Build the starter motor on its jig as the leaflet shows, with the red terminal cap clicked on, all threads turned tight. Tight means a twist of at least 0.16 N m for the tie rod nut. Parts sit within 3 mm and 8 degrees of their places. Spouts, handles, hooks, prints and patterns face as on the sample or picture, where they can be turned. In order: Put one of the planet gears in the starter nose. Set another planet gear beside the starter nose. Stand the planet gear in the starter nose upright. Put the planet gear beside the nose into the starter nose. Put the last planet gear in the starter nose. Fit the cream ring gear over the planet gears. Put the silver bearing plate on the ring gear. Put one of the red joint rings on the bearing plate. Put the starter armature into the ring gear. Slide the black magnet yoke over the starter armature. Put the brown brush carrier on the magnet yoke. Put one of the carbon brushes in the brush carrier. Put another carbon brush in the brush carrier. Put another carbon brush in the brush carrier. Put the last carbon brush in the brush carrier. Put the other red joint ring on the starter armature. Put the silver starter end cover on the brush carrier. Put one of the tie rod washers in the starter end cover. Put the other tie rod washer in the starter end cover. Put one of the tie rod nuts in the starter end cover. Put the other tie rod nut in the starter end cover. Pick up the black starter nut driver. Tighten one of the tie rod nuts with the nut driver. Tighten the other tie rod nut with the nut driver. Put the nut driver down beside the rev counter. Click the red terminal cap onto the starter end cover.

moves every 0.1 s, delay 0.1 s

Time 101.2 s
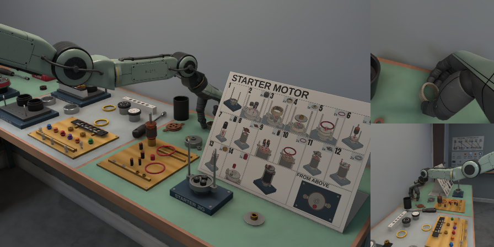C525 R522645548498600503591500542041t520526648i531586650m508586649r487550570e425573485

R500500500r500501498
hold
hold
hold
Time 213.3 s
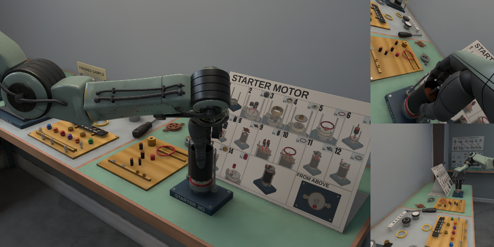C525 R508617448502599514507486599048t520519649i531586650m507587650r487551568e426568424

hold
R499501499
R500504499
R500506499
R500506500
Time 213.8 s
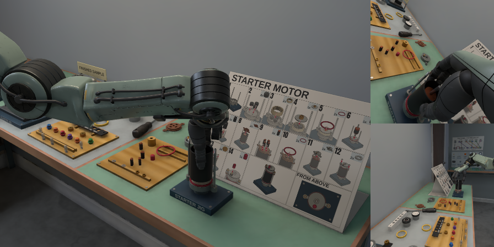C525 R508618448502599514507486599048t520519649i531586650m507587650r487551568e426568424

hold
hold
R499499500
hold
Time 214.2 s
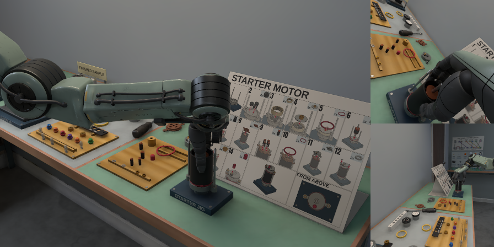C525 R508620448502599514507486599048t520519649i531586650m507587650r487551568e426568424

hold
R500500500t500514498i499493499m501494499
Rt500499500i500499500m500499500
Ri500501500m500501500
hold
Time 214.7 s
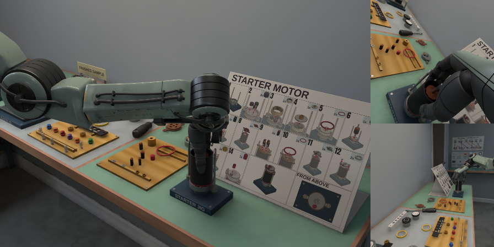C525 R508620448502599515507485599051t519517649i532587650m508587650r487551568e426568424

Rt500501500i500501500m500501500
Rt500499500i500501500m500501500
Rt501496500i500505500m500505500r500500501
Rt501494500i499510500m500510500r500498505
